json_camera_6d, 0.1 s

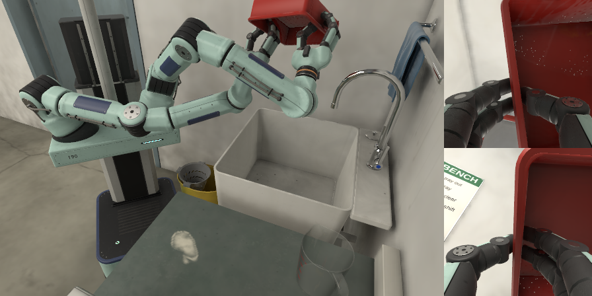R 160 -429 966, 38 -92 4, 71 26 -65, 0, tips 0 -10 175, 15 11 178, -15 11 177. L 302 -385 837, 31 -92 24, -78 -10 62, 0, tips 0 10 175, 15 -12 177, -15 -11 177. Camera 713, 0 -81 -58
{"right": {"position": [0.160, -0.429, 0.966], "rotation": [-0.591, -0.277, -0.758, 0.712, 0.263, -0.651], "gripper": 0.000, "thumb": [0.000, -0.010, 0.175], "index": [0.015, 0.011, 0.178], "middle": [-0.015, 0.011, 0.177]}, "left": {"position": [0.302, -0.385, 0.837], "rotation": [0.543, 0.375, 0.751, -0.782, -0.099, 0.615], "gripper": 0.000, "thumb": [0.000, 0.010, 0.175], "index": [0.015, -0.012, 0.177], "middle": [-0.015, -0.011, 0.177]}}

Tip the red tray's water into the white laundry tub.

{"done": true}
